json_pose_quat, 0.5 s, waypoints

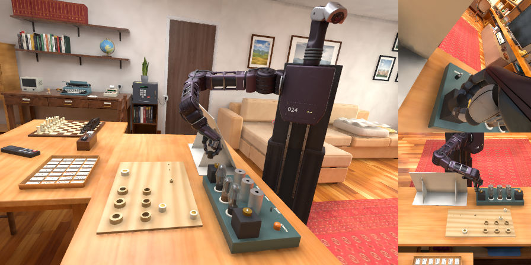R 330 -294 944, 0 1 -100, -35 94 1, 17, tips 12 24 104, 19 55 105, 5 53 105, -8 36 47, -18 35 43. Base. Camera 1074 27 1259, -85 -44 -28, -48 88 8
{"arm": {"position": [0.330, -0.294, 0.944], "rotation": [0.003, -0.180, 0.984, 0.004], "gripper": 0.017, "thumb": [0.012, 0.024, 0.104], "index": [0.019, 0.055, 0.105], "middle": [0.005, 0.053, 0.105], "ring": [-0.008, 0.036, 0.047], "little": [-0.018, 0.035, 0.043]}, "base": [0.000, 0.000, 0.000]}

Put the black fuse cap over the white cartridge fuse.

{"arm": {"position": [0.306, -0.235, 0.960], "rotation": [-0.002, -0.461, 0.887, 0.006], "gripper": 0.002, "thumb": [0.013, 0.037, 0.100], "index": [0.019, 0.048, 0.103], "middle": [0.005, 0.045, 0.102], "ring": [-0.008, 0.035, 0.048]}}
